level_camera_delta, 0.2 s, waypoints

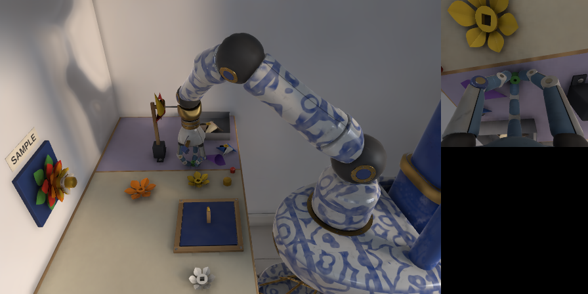R -92 644 786, 1 100 -1, -79 1 62, 15, tips 0 -15 147, 15 9 147, -13 7 148. Base. Camera 660, 0 59 80, 100 0 0

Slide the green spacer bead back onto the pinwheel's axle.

R500500500500500500485t500502499i497497500m504497499 B500500500
